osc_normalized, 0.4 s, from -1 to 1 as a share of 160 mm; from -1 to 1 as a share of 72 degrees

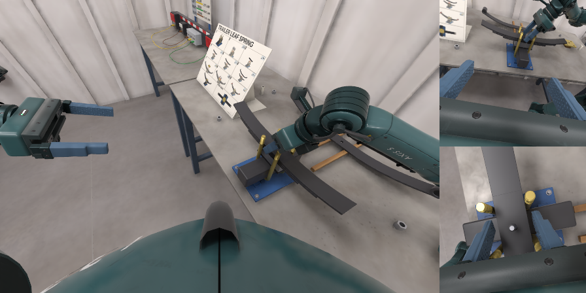R 428 -162 130, 42 22 -88, 46 -89 0, 56. L 362 231 257, 30 -89 -34, -94 -33 4, 110. Base. Head 0 48. Camera 108 0 483, 67 0 -74, 0 -100 0

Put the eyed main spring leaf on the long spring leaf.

[0.000, -0.001, 0.155, 0.000, 0.000, 0.000, -0.02, 0.000, 0.000, 0.000, 0.000, 0.000, 0.000, -1.00, 0.000, 0.000, 0.000, 0.000, 0.000]
